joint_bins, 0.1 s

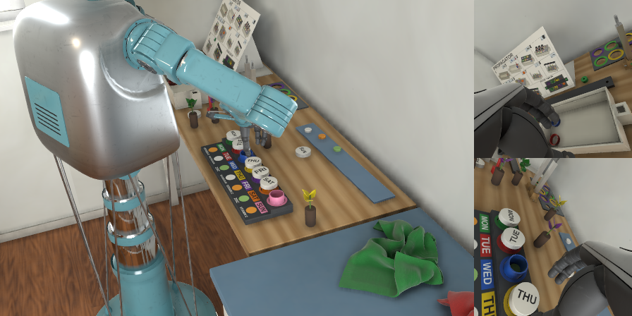R joints 39 67 -82 132 10 -56 69, 335 -223 109, 0 0 -100, 96 28 0, 55, tips 15 12 124, 21 82 125, 5 83 126. L joints 19 57 -8 112 45 -77 28, 471 400 244, 0 0 -100, -100 -8 0, 47, tips 15 -16 125, 21 -78 126, 4 -78 126. Torso joints 414. Base. Camera -688 -1311 983, 56 64 -52, 72 -69 -8

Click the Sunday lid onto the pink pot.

138 124 129 113 146 139 108 159 128 128 128 128 128 128 128 128 128 128 128 128 128 128 128 128 125 128 128 128 128 128 128 128 128 128 128 128 128 128
